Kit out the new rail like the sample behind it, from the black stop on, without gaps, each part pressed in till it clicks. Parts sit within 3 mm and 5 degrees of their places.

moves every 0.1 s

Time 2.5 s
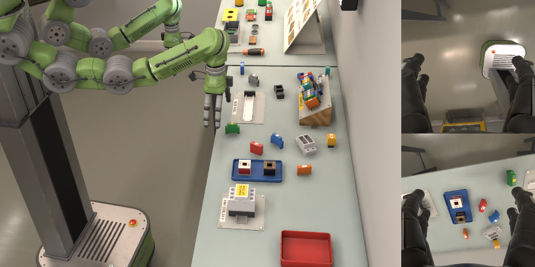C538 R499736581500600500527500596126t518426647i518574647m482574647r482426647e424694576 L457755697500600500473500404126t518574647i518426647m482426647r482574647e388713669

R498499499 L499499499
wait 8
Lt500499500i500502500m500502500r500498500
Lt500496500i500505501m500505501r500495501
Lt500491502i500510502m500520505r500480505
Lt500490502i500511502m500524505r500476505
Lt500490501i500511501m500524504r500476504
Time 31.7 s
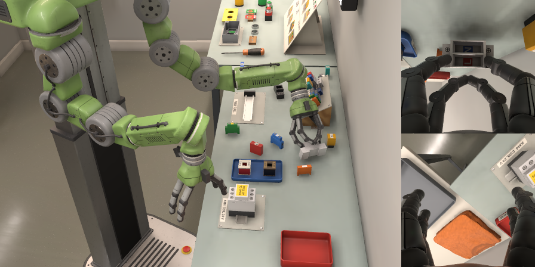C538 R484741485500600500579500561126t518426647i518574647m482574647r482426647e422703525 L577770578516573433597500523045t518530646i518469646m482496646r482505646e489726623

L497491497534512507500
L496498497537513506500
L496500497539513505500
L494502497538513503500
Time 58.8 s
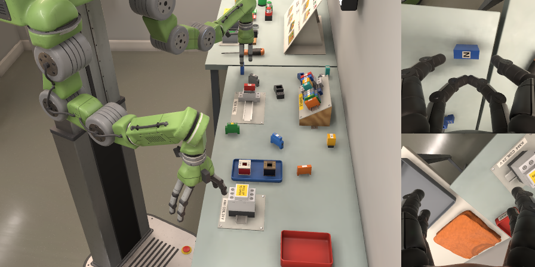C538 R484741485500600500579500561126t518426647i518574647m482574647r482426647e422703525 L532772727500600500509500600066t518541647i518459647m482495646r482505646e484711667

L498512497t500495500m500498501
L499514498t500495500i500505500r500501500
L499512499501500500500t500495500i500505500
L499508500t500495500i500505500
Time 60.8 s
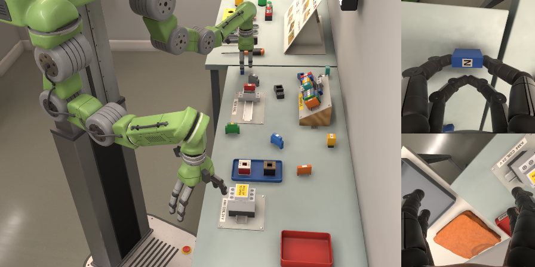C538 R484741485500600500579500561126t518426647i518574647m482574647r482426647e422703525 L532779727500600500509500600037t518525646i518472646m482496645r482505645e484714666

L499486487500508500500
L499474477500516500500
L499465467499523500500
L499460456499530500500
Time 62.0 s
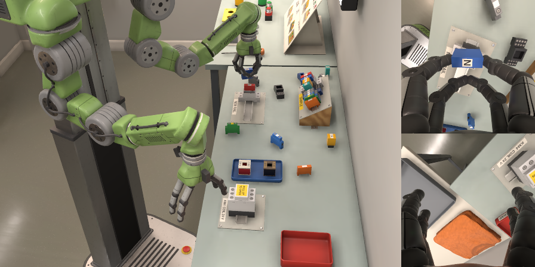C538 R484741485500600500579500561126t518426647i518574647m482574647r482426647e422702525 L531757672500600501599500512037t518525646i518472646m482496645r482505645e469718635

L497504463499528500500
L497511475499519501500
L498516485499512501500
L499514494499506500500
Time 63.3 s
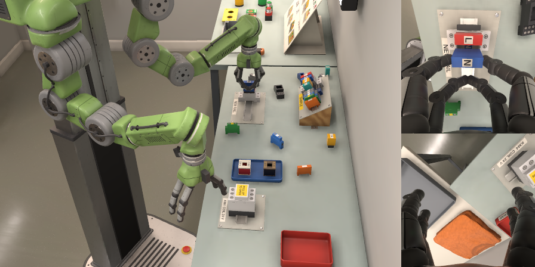C538 R484741485500600500579500561126t518426647i518574647m482574647r482426647e422702525 L530765664499600500599501486037t518525646i518472646m482496645r482505645e464724631

L499505503
L499506501
L499505501
L499507500
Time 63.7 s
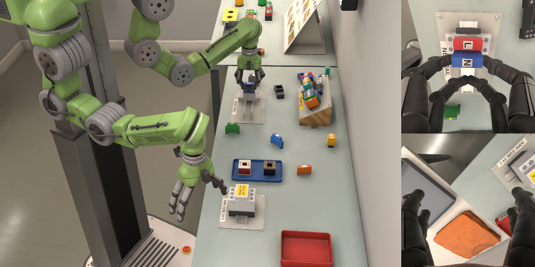C538 R484741485500600500579500561126t518426647i518574647m482574647r482426647e422702525 L530768665499600500599501486037t518525646i518472646m482496645r482505645e465725631

L499509499
L498510499
L497510499
L497510500
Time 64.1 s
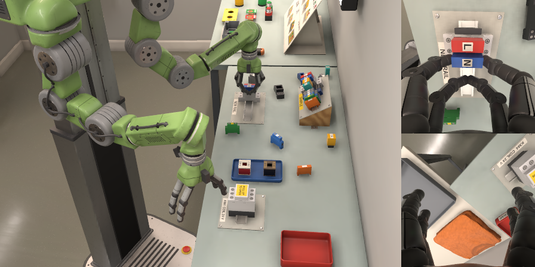C538 R484741485500600500579500561126t518426647i518574647m482574647r482426647e422702525 L531771664500600500599500486037t518525646i518472646m482496645r482505645e464727631

L498507500
L498503500
L498500500
L499499500499500500500
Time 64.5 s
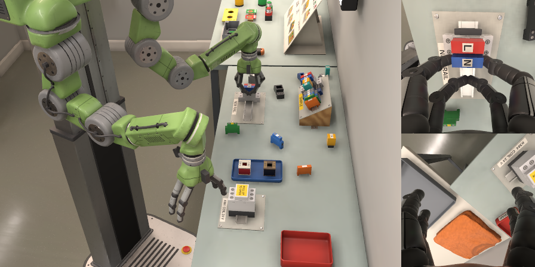C538 R484741485500600500579500561126t518426647i518574647m482574647r482426647e422702525 L530772664500600500599500486037t518525646i518472646m482496645r482505645e464727631

hold
hold
hold
Lt500512500i500500499r500461470
Lt500522500i500486501
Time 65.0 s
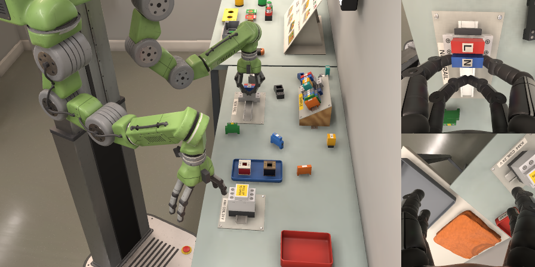C538 R484741485500600500579500561126t518426647i518574647m482574647r482426647e422702525 L530772664500600500599500486038t518526645i518472646m482496645r482505645e464727631

Lt500523500i500485501
Lt500515500i500483501
Lt500499500i500492499
Lt500493501i500500499
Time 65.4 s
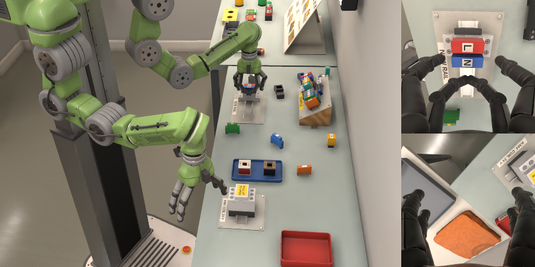C538 R484741485500600500579500561126t518426647i518574647m482574647r482426647e422702525 L531772664500600500599500486075t518547646i518456647m482496645r482505645e464727631

Lt500492501i500504500
Li500504500
hold
hold
Li500501500
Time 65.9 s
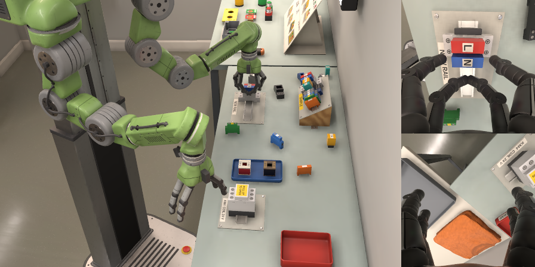C538 R484741485500600500579500561126t518426647i518574647m482574647r482426647e422702525 L531772664500600500599500486063t518539647i518460646m482496645r482505645e464727631

hold
L499498500
L498493500
L498488501
L499486503
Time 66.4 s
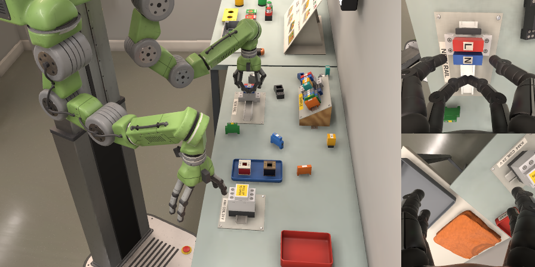C538 R484741485500600500579500561126t518426647i518574647m482574647r482426647e422702525 L530769665500600500599500486062t518539647i518460646m482496645r482505645e464726631

L500486506t500501500
L500490512
L500494518
L500498519
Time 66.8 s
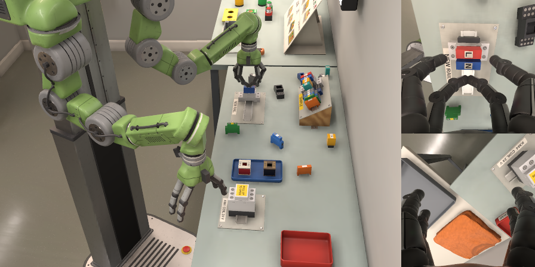C538 R484741485500600500579500561126t518426647i518574647m482574647r482426647e422702525 L531765670500600500599500486063t518540647i518460646m482496645r482505645e466724633

L500502516
L499506509
L499509503
L498510500
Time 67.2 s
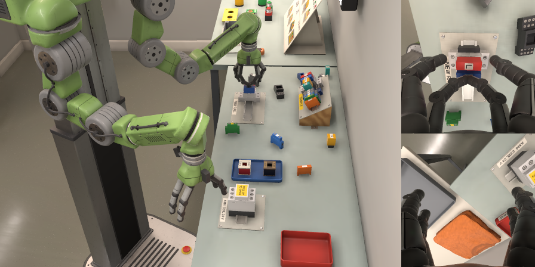C538 R484741485500600500579500561126t518426647i518574647m482574647r482426647e422702525 L531768674500600500599500486063t518540647i518460646m482495645r482504645e468725635

L498511499
L497515498
L498517499
hold
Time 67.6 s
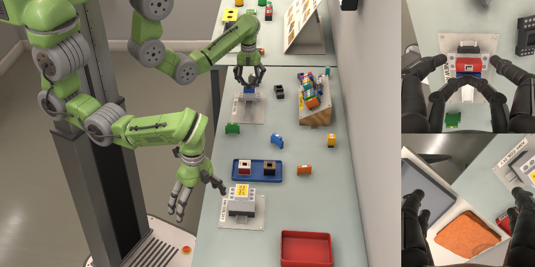C538 R483741484500600500579500561126t518426647i518574647m482574647r482426647e422702525 L531769674501600500599499486063t518540647i518460646m482495645r482504645e468726635

Lr500461471
hold
L497515498
hold
L497510498
L498504498501499501500
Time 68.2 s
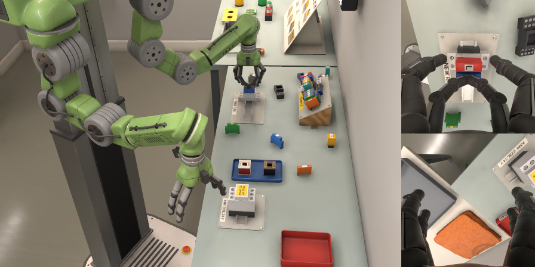C538 R483741485500600500579500561126t518426647i518574647m482574647r482426647e422703525 L531769674501600499599499486063t518540647i518460646m482496645r482505645e468726635

L500494499501496501500
L504486499501492501500
L512484500501483500500
L517490500500475500500
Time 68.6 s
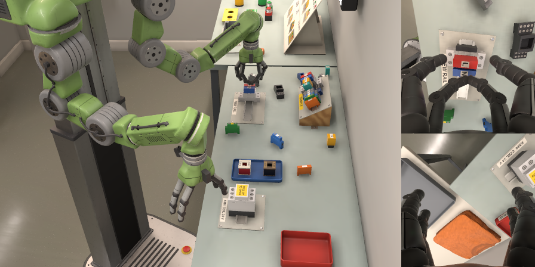C538 R484741485500600500579500561126t518426647i518574647m482574647r482426647e422702525 L534765674500600500600500499063t518540647i518460646m482496645r482505645e470723635

L524496502500467500500
L528499504500461500500
L531499505500459499500
L530499506501458499500
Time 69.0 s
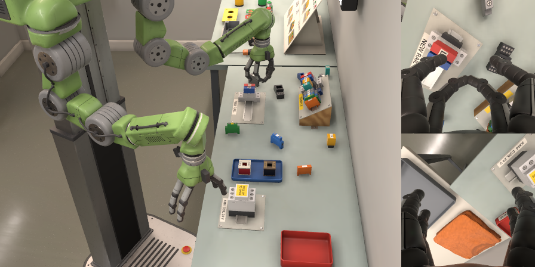C538 R484741485500600500579500561126t518426647i518574647m482574647r482426647e422702525 L545764675499600499587501550063t518540647i518460646m482496645r482505645e479718639

L529499507501457500500
L528500507500457500500
L527502507500458499500
L526506507501459499500
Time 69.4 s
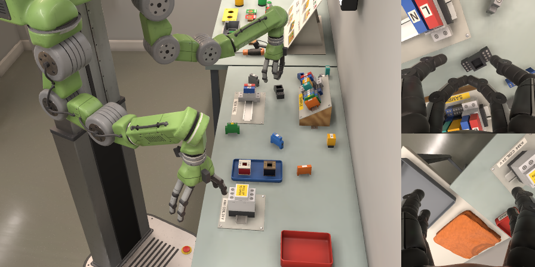C538 R484741485500600500579500561126t518426647i518574647m482574647r482426647e422702525 L558765678499600499542501591063t518540647i518460646m482496645r482505645e490712644

L522512507501464499500
L518516506501470499500
L511515504500479499500
L506510502500487499500
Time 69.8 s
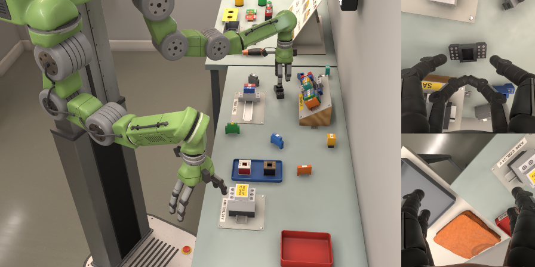C538 R484741485500600500579500561126t518426647i518574647m482574647r482426647e422702525 L566771680499600500499500600063t518540647i518460646m482496645r482505645e497709647

L501504500500494499500
L499500500501498499500
hold
hold
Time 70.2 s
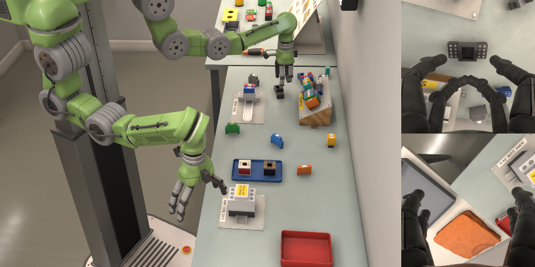C538 R484741485500600500579500561126t518426647i518574647m482574647r482426647e422702525 L567772681500600500493500600063t518540647i518460646m482496645r482505645e497709647

L499503499t500497500i500503500m500519490r500480490
L499508498t500495500i500505500m500499502r500501501
L499513498t500495500m500498501r500501501
L498515499t500495500i500505500m500499501r500501500
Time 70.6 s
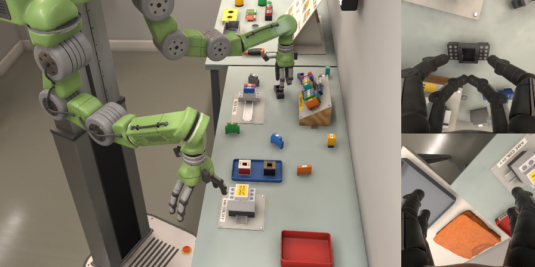C538 R484741485500600500579500561126t518426647i518574647m482574647r482426647e422702525 L567776680500600500493500600056t518536647i518464646m482494647r482507647e497710647

L498512500t500495500i500505500
L498508500t500495500i500505500
L499503500t500495500i500505500r500501500
Lt500495500i500505500
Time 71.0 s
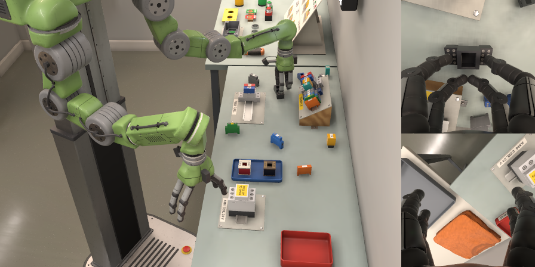C538 R484741485500600500579500561126t518426647i518574647m482574647r482426647e422702525 L567780680500600500493500600045t518530647i518469646m482493647r482508647e497711647

Lt500495500i500505500r500501500
Lt500495500i500505500m500502500
Lt500495500i500505500
Lt500495500i500505500
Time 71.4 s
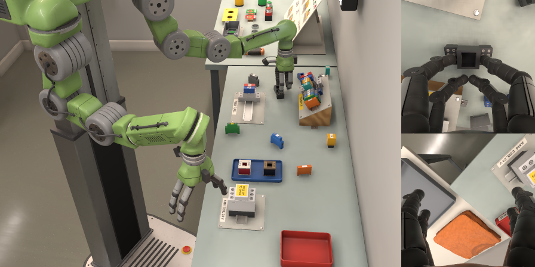C538 R484741485500600500579500561126t518426647i518574647m482574647r482426647e422702525 L567780680500600500493500600033t518524647i518475646m482494647r482509647e497711647

Lt500495500i500505500
Lt500494498i500509497m500509495r500491496
Lt500483493i500526490m500526485r500475486
Lt500472486i500540479m500538472r500462474
Lt500470484i500542476m500539469r500460470
Lt500470484i500543476m500539469
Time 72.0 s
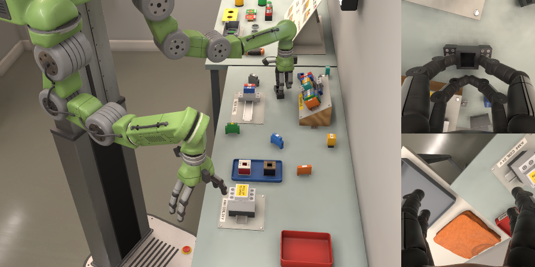C538 R484741485500600500579500561126t518426647i518574647m482574647r482426647e422702525 L567780680500600500493500600027t518520646i518477646m482497646r482506646e497711647

L498498499t500471485
L498493494500504500500
L498487487500509500500
L497477475500517500500
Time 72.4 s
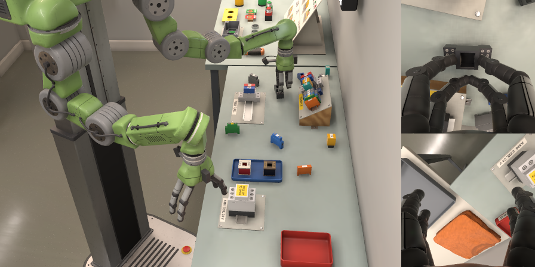C538 R484741485500600500579500561126t518426647i518574647m482574647r482426647e422702525 L567777678500600500500500600027t518520646i518477646m482497645r482506645e496711645

L495470466499524500500
L490472459499533500500
L485480457500539500500
L479490461500542501500
